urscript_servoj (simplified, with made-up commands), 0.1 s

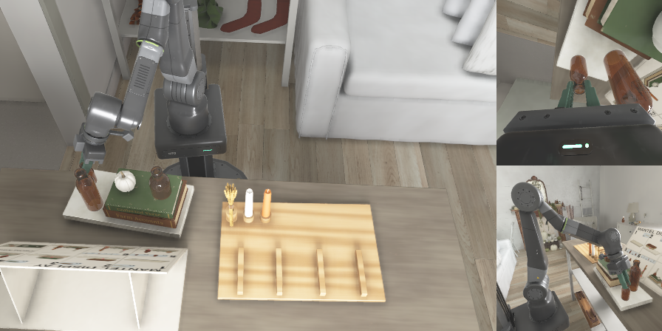R joints 23 14 103 -28 51 70, 398 -294 116, 9 -43 -90, 98 22 -1, 21. Torso joints 519. Base. Camera 1216 51 1204, -57 9 -81, 12 99 2
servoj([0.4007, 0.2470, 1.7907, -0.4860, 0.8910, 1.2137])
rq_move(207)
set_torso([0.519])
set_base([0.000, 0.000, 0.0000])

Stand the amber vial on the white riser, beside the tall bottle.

servoj([0.4018, 0.2462, 1.7938, -0.4858, 0.8887, 1.2136])
rq_move(145)
set_base([0.000, 0.000, 0.0002])
